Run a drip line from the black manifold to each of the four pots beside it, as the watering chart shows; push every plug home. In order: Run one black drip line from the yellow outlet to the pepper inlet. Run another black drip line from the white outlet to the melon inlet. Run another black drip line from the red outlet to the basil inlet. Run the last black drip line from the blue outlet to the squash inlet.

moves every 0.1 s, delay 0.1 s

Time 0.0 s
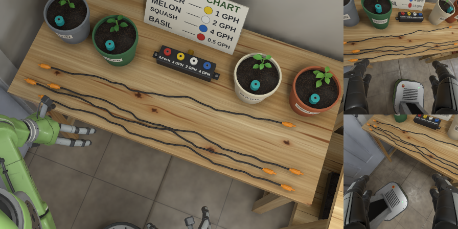C574 R505792260474581552595512529126t518426647i518574647m482574647r482426647e487774167 L429794327543584534582479447126t518574647i518426647m482426647r482574647e429770240

hold
B503502505
B510506518
R500500501 B519511536
B528517551
B533521561
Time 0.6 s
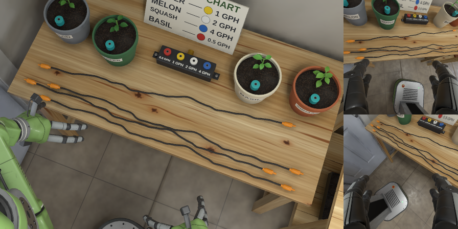C574 R501792268470581551593512536126t518426647i518574647m482574647r482426647e489774174 L421793330540583538586480453126t518574647i518426647m482426647r482574647e428770243

B536522565
B535522564
B531519557
B523515545
B515509529
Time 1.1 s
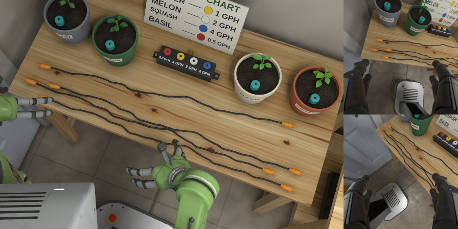C574 R487793303460582541582512556126t518426647i518574647m482574647r482426647e497774205 L395795345531584545594479474126t518574647i518426647m482426647r482574647e422770259

hold
hold
hold
hold
hold
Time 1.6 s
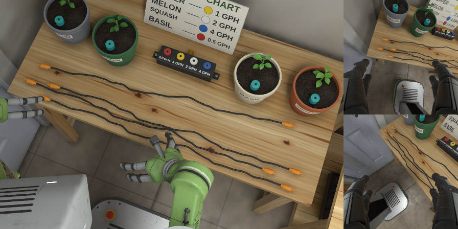C574 R485792305458581541580512558126t518426647i518574647m482574647r482426647e498774212 L391794343529584546595479477126t518574647i518426647m482426647r482574647e420770261

hold
hold
hold
hold
hold
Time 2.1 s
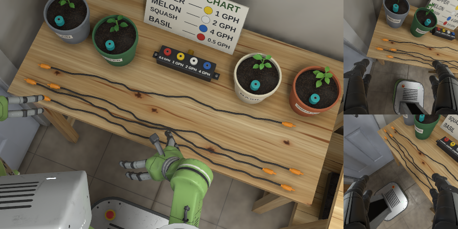C574 R484792306458581540580512558126t518426647i518574647m482574647r482426647e498774212 L391794345530584546595479477126t518574647i518426647m482426647r482574647e420770262

hold
hold
hold
hold
hold
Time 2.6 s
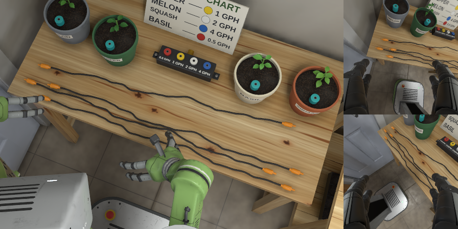C574 R484792306458581541580512558126t518426647i518574647m482574647r482426647e498774212 L391794344529584546595479477126t518574647i518426647m482426647r482574647e420770262

hold
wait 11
R500500501 L500500501t500499500i500501500m500501500r500499500
R502502505502497497500t500506500i500494500m500494500r500506500 L500499505501503502500t500494500i500506500m500506500r500494500
R505505511504494494500t500512500i500489500m500489500r500511500 L499499509502506505500t500488500i500512500m500512500r500488500
R508508518506491491500t500511500i500489500m500489500r500511500 L499499513503509507500t500489500i500511500m500511500r500489500
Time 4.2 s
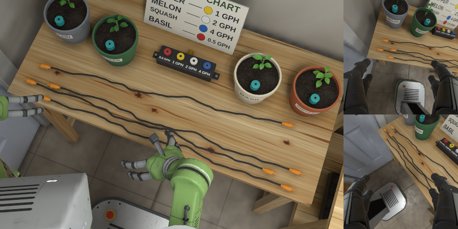C574 R485793307460582541579509561124t518430647i518570647m482570647r482430647e498775213 L391794346529584546595482474123t518570647i518430647m482430647r482570647e419770262

R512509523508489489500t500509499i500490499m500490499r500511499 L499499516504511508500t500491500i500511500m500511500r500489500
R517509530510487486500t500506500i500489500m500489500r500511500 L498499518505513511500t500494500i500511500m500511500r500489500
R522509535510486483500t500505500i500489500m500489500r500511500 L498499519506514513500t500495500i500511500m500511500r500489500
R530507539510486481500t500505500i500488500m500488500r500512500 L498498520506515514500t500495500i500511500m500511500r500489500
R537505542510486479500t500507500i500489497m500489497r500511497 L498498520506516515500t500493500i500511497m500511497r500489497
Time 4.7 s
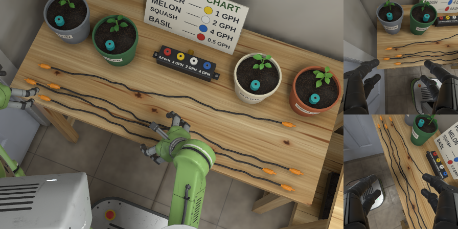C574 R494798323470584546561480577092t518444647i518552647m482552647r482448647e501780225 L390794355523585547588503452091t518556647i518449647m482449647r482551647e414773267

R544503541509488479500t500508500i500489492m500489492r500511492 L498498520506517515500t500492500i500511493m500511493r500489493
R550500537508491479500t500509500i500487486m500487486r500513486 L499498519506517516500t500492500i500512487m500512487r500488487
R555497531506494480500t500509497i500488487m500488487r500512487 L499498519505517516500t500491497i500512487m500512487r500488487
R557496525504496481500t500509493i500489492m500489492r500511492 L498498518505517516500t500491493i500511491m500511491r500489491
R560494519503498482500t500509490i500490497m500490497r500510497e512503526 L498498518505516516500t500491490i500510496m500510496r500490496e497502506
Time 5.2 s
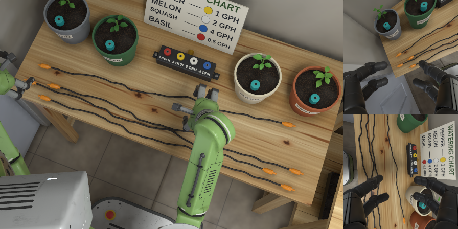C574 R524799345495584553530450581055t518459644i518530632m482530632r482470631e506783247 L388793368513586550559534427055t518541644i518470632m482470632r482530632e409777276

R562493513502499483500t500511487i500494499m500494499r500506499e507502514 L498498518504516516500t500489487i500509499m500509499r500491499e495508513
R563492506500500485500t500510491i500494500m500494500r500506500 L499498518504516517500t500490491i500505500m500505500r500495500
R564491501499502486500t500508495i500496500m500496500r500504500 L498497519504517517500t500492495i500504500m500504500r500496500
R564490496499503487500t500506499 L498498519503517517500t500494499
R563491491498504488500t500505500 L498498520502516517500t500495499
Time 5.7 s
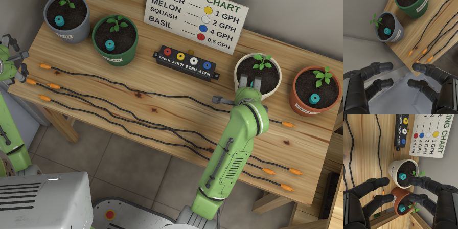C574 R555795349515583554516445582033t518473631i518522631m482522631r482479631e513781256 L387793378503585553525551418033t518527631i518478631m482478631r482522631e407780282

R562491485497505489500t500506500 L498498521502515517500t500494500
R560492481497505490500t500505498i500495498m500495498r500505498 L498497522502515516500t500496499i500503499m500503499r500497499
R554492479497505491500t500502500i500499500m500499500r500500499 L498498522501514515500t500494497i500508496m500508496r500492496
R547492478497505492500t500501500r500499500 L497498521500512513500t500500499i500501499m500501499r500499499
R538493480498505494500 L497498520500510511500t500500501i500497501m500497501r500503501
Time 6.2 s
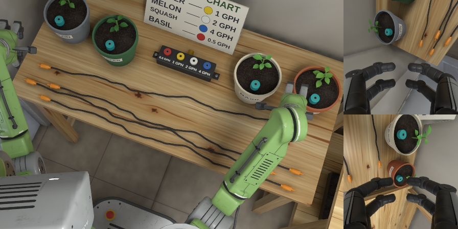C574 R587791340533582547513447584024t518479630i518519630m482519630r482481630e522778260 L386792390494583555485554417019t518519629i518484629m482484629r482516629e406780291

R528495483498504495500i500501500m500501500 L498498517500508509500
R516497489i500501500m500501500 L499498510500504505500
hold
R500499498500501500500 L499499499500500500500
hold
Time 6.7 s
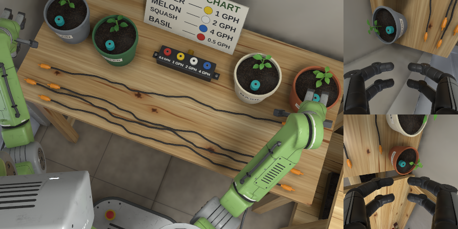C574 R598790335539581544513448584025t518480631i518520631m482520631r482480630e526777260 L385792397490583555472551419024t518520631i518480630m482480630r482520630e405779297

hold
L500500499
hold
R500501499 L500501499
R499505499e500506500 L500505499e500505500
R499511499e500512500 L500511499e500512501
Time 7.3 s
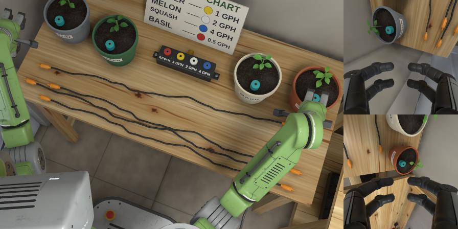C574 R598790335540581543514448584025t518480631i518520631m482520631r482480630e526777260 L385792397490583555472551419024t518520631i518480630m482480630r482520630e405779297

R500517499e500518501 L500516499e500518501
R500521499e500521500 L499520499e500521500
R500525499e499523499 L499526499e500523498
R500525499e499523499 L500525499e500523498
R500522499e500522500 L500521499e500522500
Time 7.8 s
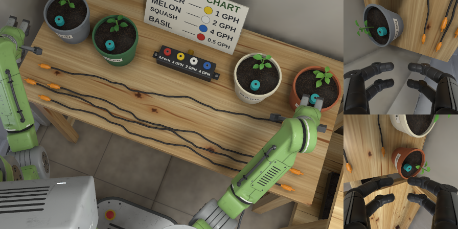C574 R598802335540581543514448584025t518480631i518520631m482520631r482480630e525787260 L385804396490583555472551419024t518520631i518480630m482480630r482520630e405789297

R500521499e500522500 L500521499e500522500
R499521499e500522500 L500521499e500522500
R499521499e500522500 L500521499e500522500
R500520499e500521500 L499520499e500522501
R500520499e500521500 L499520499e500521501
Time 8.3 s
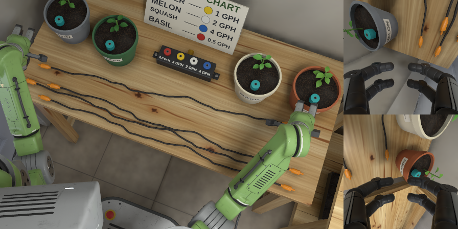C574 R598814335540581543514448584025t518480631i518520631m482520631r482480630e525799260 L385816396490583555472551419024t518520631i518480630m482480630r482520630e405801296

R500520499e500521500 L500520499e500521501
R500521499e500521500 L500521499e500521500
R500520499e500521501 L500520499e500520501
R500519499e500521501 L500520499e500521500
R499519499e500521501 L500519499e500521501
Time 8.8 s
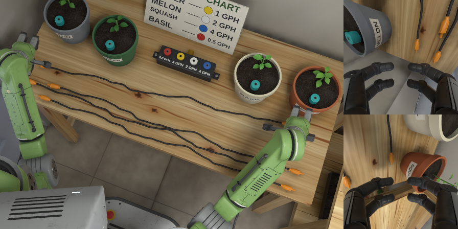C574 R598825335540581543514448584025t518480631i518520631m482520631r482480630e525811260 L385827396490583555472551419024t518520631i518480630m482480630r482520630e405812296

R499520499e500521501 L500519499e500521501
R500517499e501520501 L499516499e500520502
R500511499e502516502 L499512499e499516503
R500504499
L500501499
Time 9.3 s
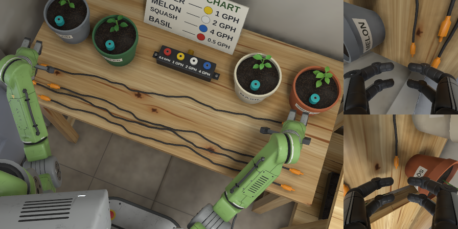C574 R598834335540581543514448584025t518480631i518520631m482520631r482480630e526821260 L385836396490583555472551419024t518520631i518480630m482480630r482520630e405823297

hold
hold
hold
R495506506495500504500 L503504499497500499500
R491511512490500509500 L506507499493500499500
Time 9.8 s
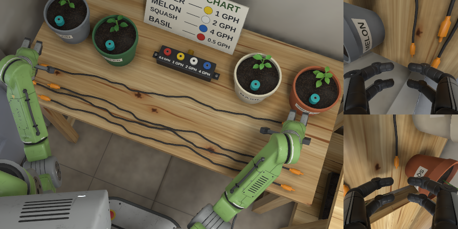C574 R597834335539582543514449585025t518480631i518520631m482520631r482480630e526821260 L385836396490583555472551418024t518520631i518480630m482480630r482520630e405823297

R489513515486500513500 L508507500491500498500
R489514514483500515500 L507507500490500498500
R484514510482500517500 L506507500488500498500
R481516508481499518500 L506507500487500497500
R486521512483499515500 L506508499486499497500
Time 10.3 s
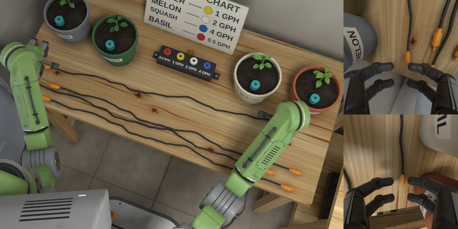C574 R590843341515598516524481595025t518480631i518520631m482520631r482479630e534811274 L389841396493592538473535410024t518520631i518480630m482480630r482520630e405819304

R494525516487500512500 L506508499486499497500
R498527513493500507500 L506509500485500497500
R500525507 L506509501485500497500
R499519502 L506510499486500498500
R500512499 L505511499488500498500
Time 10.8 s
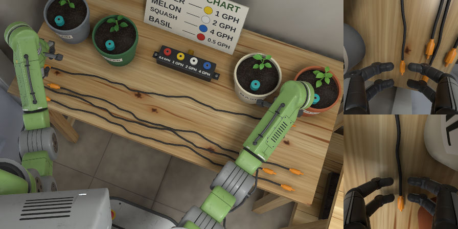C574 R587856347499600499525501597025t518480631i518520631m482520631r482480630e540801286 L393846396498599511476511404024t518520631i518480630m482480630r482520630e404811315

R502507495 L505513499492500498500
R505503491501501499500 L504515499495500499500
R507503488500503500500 L504517498
R508503487500504500500 L503514499
R508502487500504500500t500499501 L502512499
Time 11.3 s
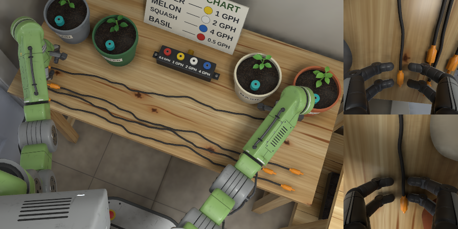C574 R589858345500600500527500596024t518480630i518520630m482520630r482480630e541803285 L395855395500600500476500403024t518520631i518480630m482480630r482520630e404808321

R507502488500504500500 L500509499
R505504491t500498501 L500506499
R503505494i500501501r500499501 L500505499
Rm500501501
hold
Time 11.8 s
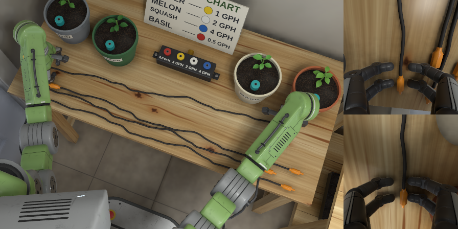C574 R591858341501600501531499595024t518480630i518520630m482520630r482480630e541804282 L395858395500600500476500403024t518520630i518480630m482480630r482520630e404810320

hold
Rt500503501i500496501m500496501r500504501 Lt500495500i500504500m500504500r500496500
R500504498t500504501
Ri500495500m500495500r500505500 Lt500495500i500504500m500505500r500496500
R500504498t500503500i500495500m500495500r500505500 Li500504501m500504501r500496501
Rt500503500i500495500m500495500r500505500 Lt500498501i500504501m500504501r500496501
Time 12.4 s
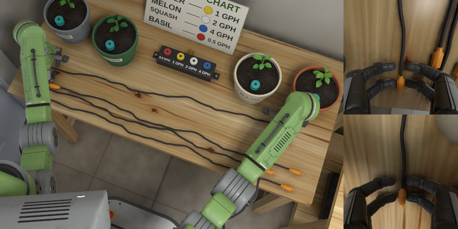C574 R591858341501600501531499595017t518484630i518517630m482517631r482484630e541804282 L395858396500600500476500403016t518515630i518483630m482483630r482517630e404810320

Ri500495500m500495500r500504500 Lt500498501i500504501m500504501r500496501
Rt500503500i500496500m500501500r500499500 Lt500497500i500505500m500505500r500498500
Rt500503500i500495500 Lt500497500i500505500m500499500r500501500
Rt500503500 Lt500497500i500505500m500499500
R499502498t500503501i500496501 L500502498t500497500i500505500
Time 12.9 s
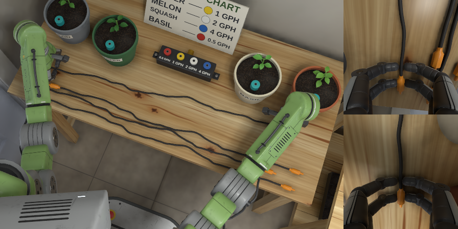C574 R592858341501600501531499595007t518488630i518510630m482515630r482486630e541804282 L395858396500600501476500403006t518511630i518489630m482487631r482515631e404810320

R499498498t500503501i500496501r500499501 L500497498t500497500i500505500
R499493498501500499500t500504500i500495500 L500490498501500500500t500496500i500505500
R499484498504501497500t500505499i500494499 L500481498505500500500t500495500i500501499
R499477498506501494500t500501499i500497498m500499500r500501500 L500476497509500501500t500493495i500513492m500512494r500488494
R499477497508500493500t500508494i500486491m500488494r500513494 L500477497511500501500t500485488i500524482m500523485r500477486
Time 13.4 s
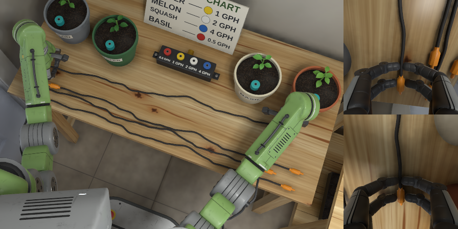C574 R591855341502600503531496595003t518490632i518508632m482515630r482485631e540805281 L395854396500600503476503403002t518509632i518491632m482485631r482516631e405810319

R499482497508500493500t500516487i500475480m500477485r500523484e491512488 L500482498510500501500t500480483i500532473m500530477r500471478
R500490498505500496500t500521483i500470473m500472479r500528478e495509493 L499490499506500501500
R500497500e499504500 Li500530474m500528479e500502499
Rr500527480 L500500500
Rt500520485i500471475
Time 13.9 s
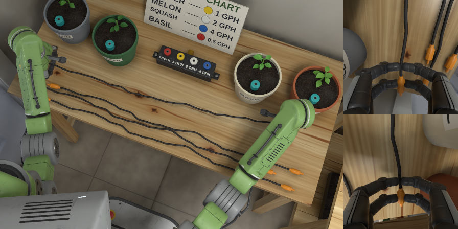C574 R591847340512598513531484594000t518491630i518507630m482513629r482488629e536809276 L395847395498598517475516404000t518508631i518492631m482489629r482513629e405813313

hold
hold
hold
hold
hold
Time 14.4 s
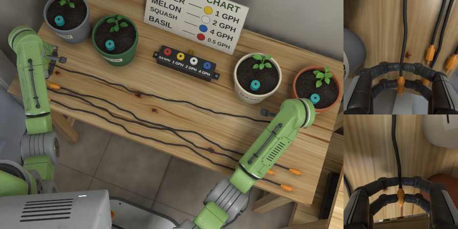C574 R591847341511598513531484594000t519491630i518507630m482513629r482488629e536809276 L395847395498599517475516404000t518508631i518492631m482489629r482513629e405813313

R497482499501500499500 L500486499502499499500
R494463498504500499500 L501473499505498498500
R492455497513502497500 L501470497510496496500
R491456497521504495500 L501474496515494493500
R490463497526504495500 L502477497518492491500
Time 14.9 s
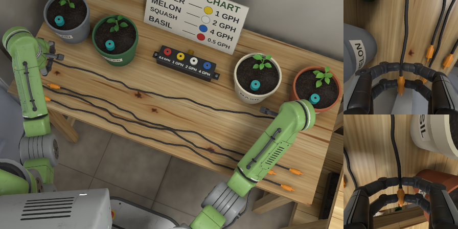C574 R589833341516595526532471590000t519491630i518507630m482513629r482488629e535808274 L396837395501596528481528406000t518508630i518492631m482489629r482513629e405811311

R490470496527504497500i500470475 L502479498518491490500
R487472497527504498500 L504479498517492488500
R483470497528503499500 L506477498516492487500
R477468497528502502500 L507475498515492486500
R472467497528502504500 L508475497515493485500
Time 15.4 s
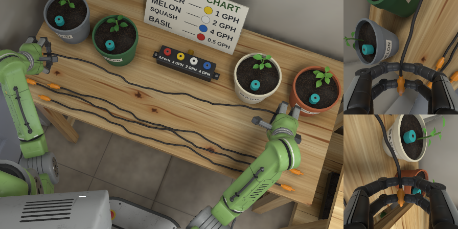C574 R582815340523571567535430562000t519491630i518508631m482513629r482488629e525818258 L398824395513581558504558418000t518508630i518492631m482489629r482513629e404817299

R467470499528501506500 L510477497515494484500
R463475501527500508500 L511478498514494484500t500481485
R460481504527499511500i500470474 L513479499514495483500
R459485507526498513500 L515480499513496482500
R459488511524497515500 L516481499512497481500r500472480
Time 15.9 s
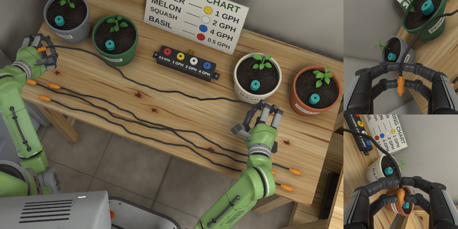C574 R560800343515529594550415518000t519492630i518508631m482513629r482488629e506827240 L406810395528554579535571439000t518508630i518492631m482489629r482513629e406822286

R458491515523496516500 L518482499511498480500
R459494520522495518500 L520484499510499480500
R460496523521495520500 L522485499509499479500
R460499527519495522500 L523487500507500478500
R460501531517496523500 L524489500506501478500
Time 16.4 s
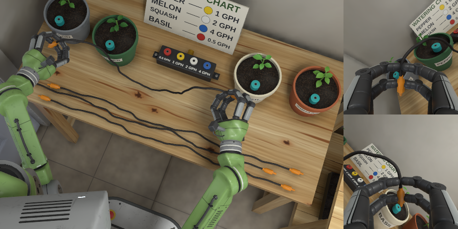C574 R540796353505498600573432495000t519492630i518508631m482513629r482488629e500830233 L416802395540529587561563451000t518508630i518493631m482489629r482513629e408825279

R461504537515497524500e503502500 L525490500505502478500e503510492
R462505539513498524500 L525492501504503479500
R471506530508499518500 L519494501503503485500
R481505520504500511500e503500513 L512497501502502490500e501500498
R487504515502500508500e502496511 L509497500501501493500e501500498
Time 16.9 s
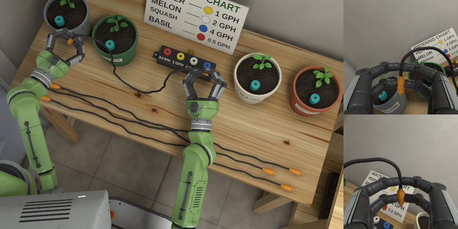C574 R523797371507478597593466485000t519492629i518507631m482513629r482488629e502830236 L428797397549508587577542452000t518508630i518493631m482489629r482513629e410828276

R488503514501500508500e501488509 L509498499500501494500e500502500
R488504514501501508500e500491505 L509498500501502494500e500501500
R487504514501500507500 L508498501501502494500
R487504516501501508500 L509498501500502493500
R487507520499503510500e499512521 L512498501499502491500e500503501
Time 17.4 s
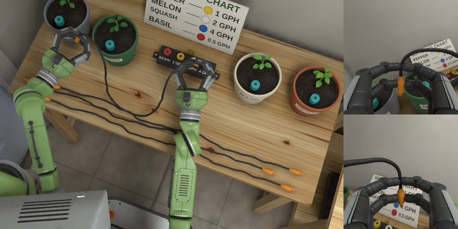C574 R516799379510477597597479486000t519492629i518507631m482513629r482488629e503826242 L433796397552501585580533451000t518508630i518493631m482489629r482513629e410829275

R488508524497506513500e498506525 L514499503499503490500e501497500
R486510527496506514500e496499528 L515497502499503489500e501495500
R487520527493507513500e493496529 L518502504497504488500
R488529533488507511500 L525502508494505486500
R490542534486506508500 L529509510492506487500
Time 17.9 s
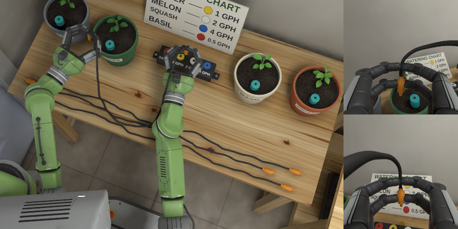C574 R510807393524489596597499476000t519492629i518507631m482513629r482488629e502830255 L442795400556493582582514445000t518508630i518493631m482489629r482513629e410829276

R494549527490504504500e494491526 L526517510494504493500
R497546516495501502500e497494515 L518521508497502498500e502504506
R500537506e499492507 L510520503
R501525500e498413520 L504514499500500500500e500504499
R500512498499500500500 L501505498
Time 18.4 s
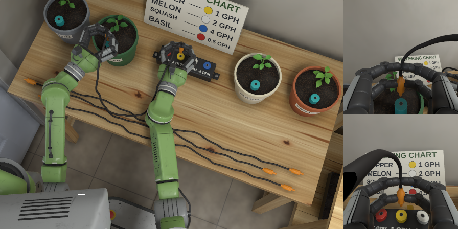C574 R508830404528502596596501472000t519492629i518507631m482513629r482488629e499826267 L452805404560494580580501440000t518508630i518493630m482489629r482513629e411829280

hold
L500500500
hold
hold
hold
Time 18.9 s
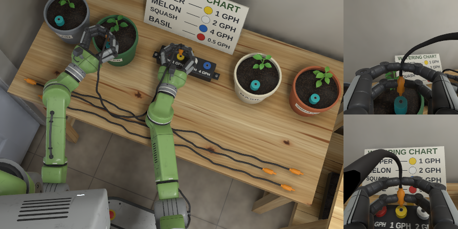C574 R508832404529503596596501471000t519492629i518507631m482513629r482488629e499827267 L452806404560494580580501440000t518508630i518493630m482489629r482513629e411830280

hold
Li500529475
hold
R501499499e500501500 L501499498
R502498498e500501500
Re500500500
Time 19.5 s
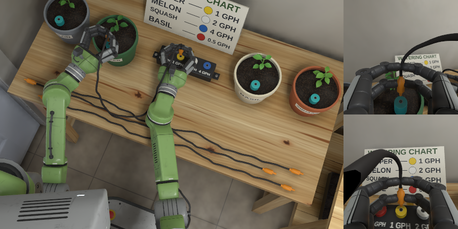C574 R508832404529503596596501471000t519492629i518507631m482513629r482488629e499827267 L452806404560494580580501440000t518508630i518493630m482489629r482513629e411830280

Re500499501 L500498498
R500500499e500499501
Re500500501
Re500500501
Re500500501
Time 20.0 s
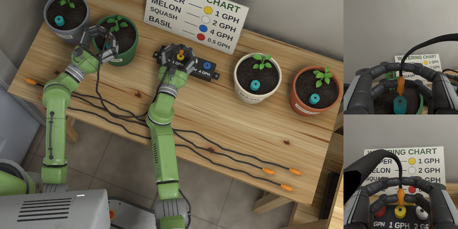C574 R508832404529503596596501471000t519492629i518507631m482513629r482488629e499827267 L452806404560494580580501440000t518508630i518493630m482489629r482513629e411830279

hold
hold
R499502500 L500501499
R498503501501500499500 L500503499499500500500
R499500500 L499504499i500529475
R500497499 L500505499
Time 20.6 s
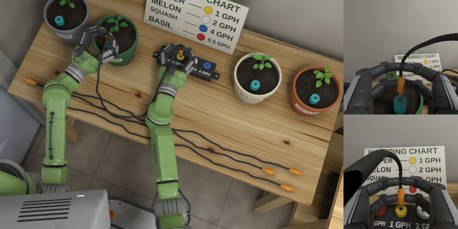C574 R508833404528502596596500472000t519492629i518507631m482513629r482488629e499829268 L452807404560495580580501440000t518508630i518493630m482489629r482513629e411830279

L500505498
L500502498
hold
hold
R501499500498498501500e502504499 Le500499501
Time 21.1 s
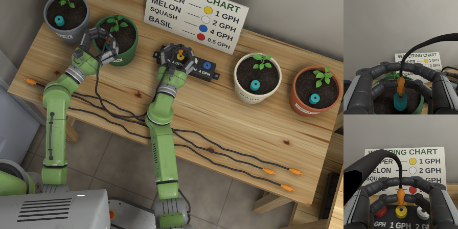C574 R508832404529502596596500471000t519492629i518507631m482513629r482488629e499829267 L452809404560495580580501440000t518508630i518493630m482489629r482513629e411831279

R501497500496494501500e504503498
R501495501495492501500
R500494501495490501500
R500496501495489501500
R500496500497488501500
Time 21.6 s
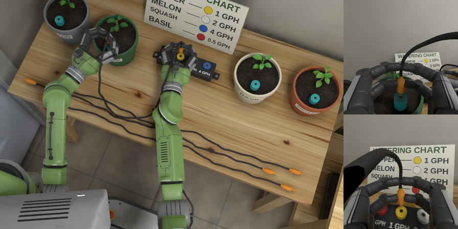C574 R508831405516510598599500484000t519492629i518507631m482513629r482488629e501829267 L452809404560495580580501440000t518508630i518493630m482489629r482513629e411830279

R499499499500488500500
R499501498503488500500
R500502497504489500500
R500501497505491500500
R499501497505492500500
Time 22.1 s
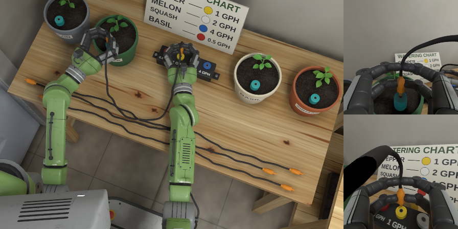C574 R507831405496507600600500504000t519492630i518507631m482513629r482488629e504828265 L452809404560495580580501440000t518508630i518494630m482489629r482513629e411830279

R500501497505493500500
R500500498504496500500
Rm500473480
hold
hold
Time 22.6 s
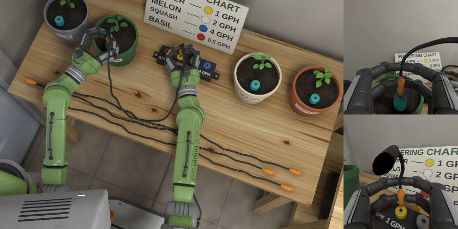C574 R507832404488501599599500512000t519493629i518507631m482512629r482488629e506830265 L452809404560495580580501440000t518508630i518494630m482489629r482513629e411830279

hold
hold
R499498499
hold
R499499499
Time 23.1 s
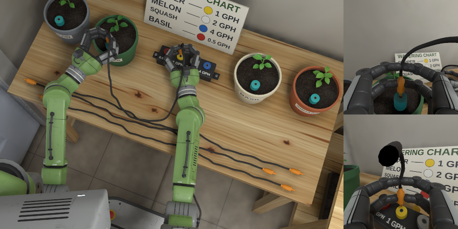C574 R507832404488501599599500512000t519493629i518507631m482512629r482488629e506830265 L452809404560495580580501440000t518508630i518494630m482489629r482513629e411830279

hold
hold
R501504499 L501500499
R502509499500500501500 L501500499501500501500
R502510499 L500503499
R501508499 L500506499
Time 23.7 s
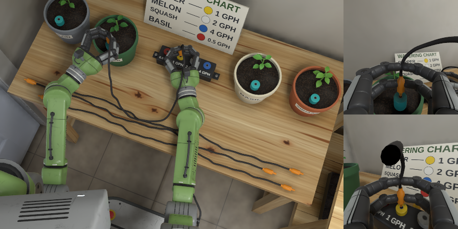C574 R507835404488501599599501512000t519493629i518507631m482512629r482488629e506830265 L452809404560494580580502440000t518508630i518494630m482489629r482513629e411830279

R500509499 L500509499
R500510499 L500511498
R500514499 L500516499
R500516499 L500519499
R500518498 L500522499
